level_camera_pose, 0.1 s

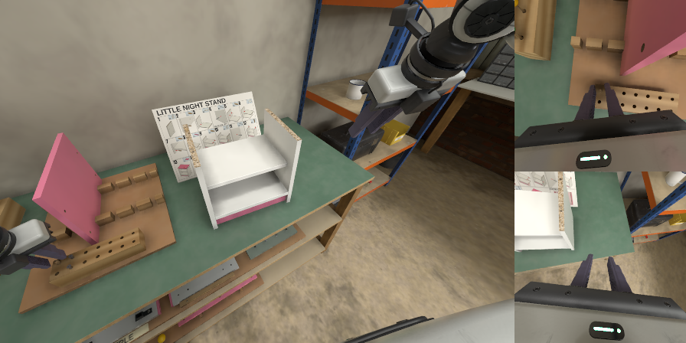R 250 230 389, 1 88 48, 97 -12 20, 36. L -535 503 199, -23 94 25, 72 0 69, 22. Base. Head -15 43. Camera 586, 0 69 73, 100 0 0
R562558347501588548597488520036 L366626300477594525572500569022 B500500500 E500500

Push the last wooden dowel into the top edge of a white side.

L366627300476594524572500570022
